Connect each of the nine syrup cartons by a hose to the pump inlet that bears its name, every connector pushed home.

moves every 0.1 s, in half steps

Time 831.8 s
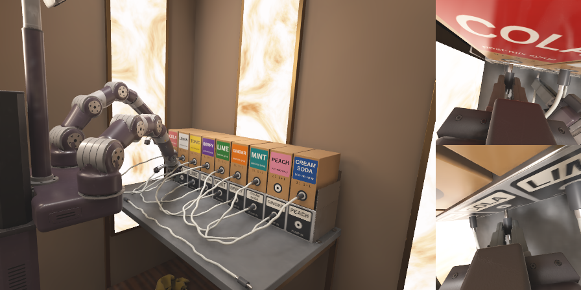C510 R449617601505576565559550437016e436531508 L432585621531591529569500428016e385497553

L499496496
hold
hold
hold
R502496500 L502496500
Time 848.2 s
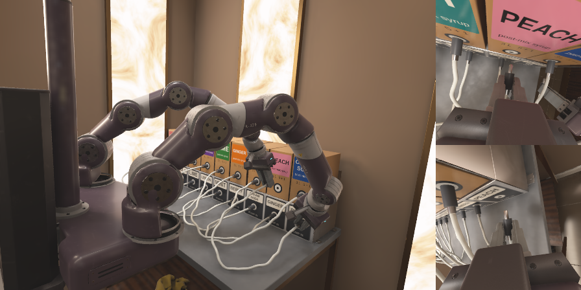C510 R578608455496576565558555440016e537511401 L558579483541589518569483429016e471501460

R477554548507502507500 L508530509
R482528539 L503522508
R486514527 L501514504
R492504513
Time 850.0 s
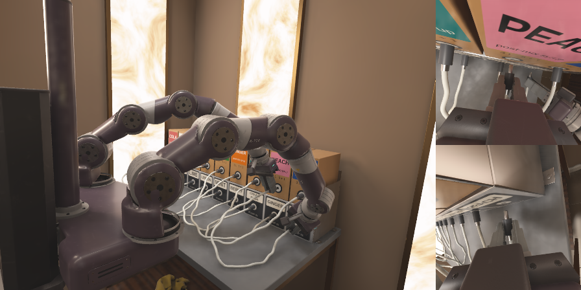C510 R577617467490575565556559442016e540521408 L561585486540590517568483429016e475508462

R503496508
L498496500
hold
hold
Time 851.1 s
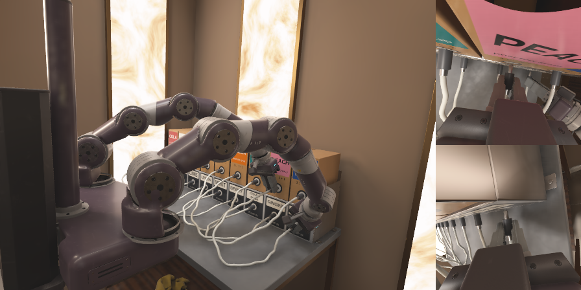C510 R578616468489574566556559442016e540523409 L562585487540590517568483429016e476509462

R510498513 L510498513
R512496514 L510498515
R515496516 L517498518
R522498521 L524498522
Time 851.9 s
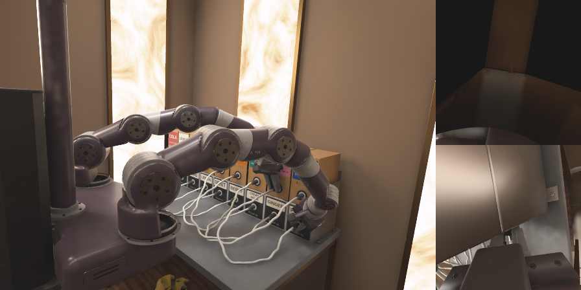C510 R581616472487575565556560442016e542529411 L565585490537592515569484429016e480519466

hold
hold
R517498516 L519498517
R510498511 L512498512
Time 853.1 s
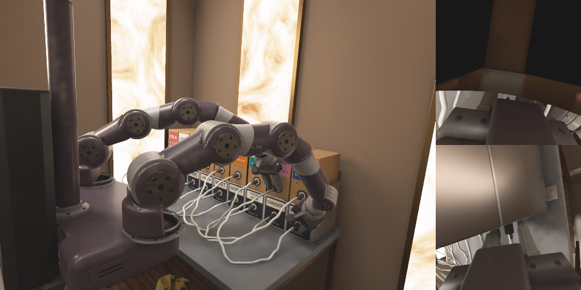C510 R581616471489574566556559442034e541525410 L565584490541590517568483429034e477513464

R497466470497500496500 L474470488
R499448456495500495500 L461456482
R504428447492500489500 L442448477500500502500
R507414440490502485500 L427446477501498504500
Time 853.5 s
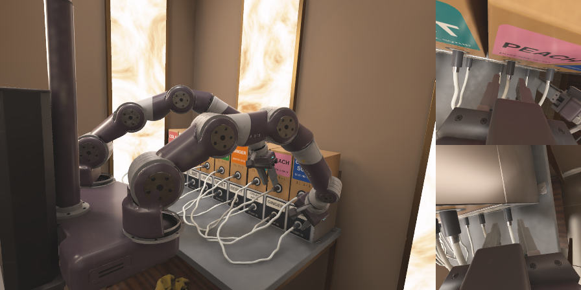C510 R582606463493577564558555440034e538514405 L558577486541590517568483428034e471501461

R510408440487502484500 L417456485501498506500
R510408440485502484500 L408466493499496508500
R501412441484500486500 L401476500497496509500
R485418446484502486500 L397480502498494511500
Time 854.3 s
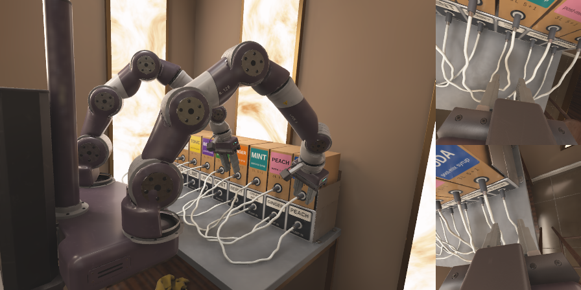C510 R572575441509588546563531428034e514482394 L519567485531593518573489433034e444478458

R401454461480506499500 L395484505498494511500
R400456459480506499500 L397482502498494511500
R404458461480506501500 L399484504498494511500
R413460463482506501500 L407486503497494509500
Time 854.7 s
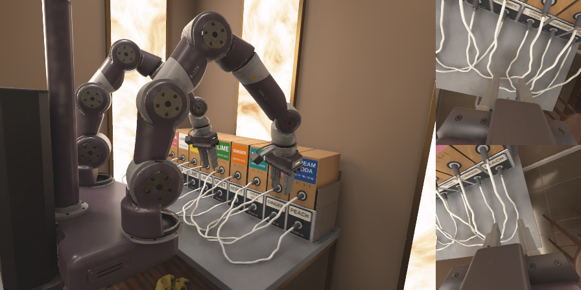C510 R553566433512593534560520422034e494471389 L498564486524595518576492436034e429472455

R433470472484504501500 L430490503497494507500
R454480481490502502500 L452492502499496506500
R478490491494502503500 L476496502
hold
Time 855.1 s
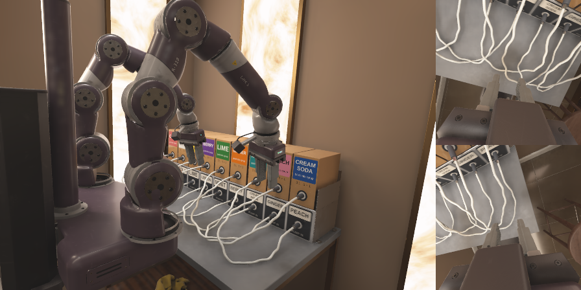C510 R543561429513596527558515419034e484469385 L487562486521596517578494438034e422470453

hold
hold
L498498498
hold
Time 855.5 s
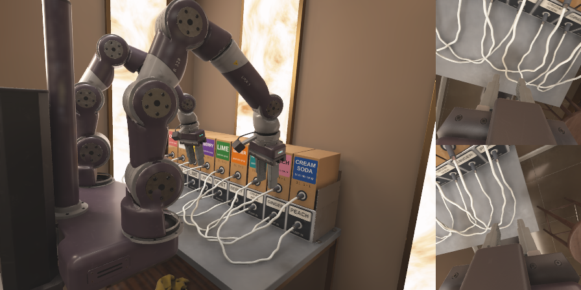C510 R543562429512596526557515419034e484469385 L488562486520596517578495438034e422470453

R498498498
L498498498
hold
hold
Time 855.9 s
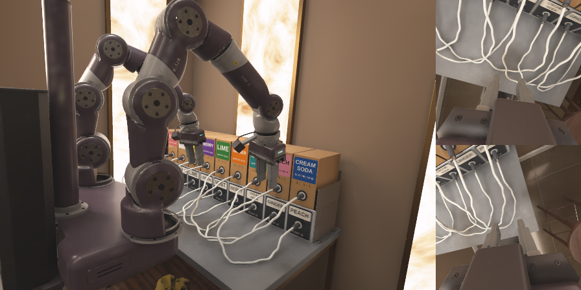C510 R543562429512596526557515419034e484469385 L487562486520596517578495438034e422470453

hold
hold
hold
hold
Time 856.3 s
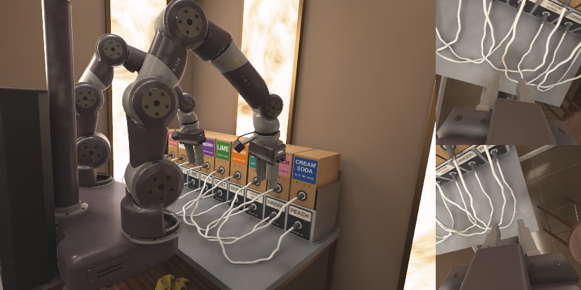C510 R543562429512596526557515419034e484469385 L487562486520596517578495438034e422470453

done
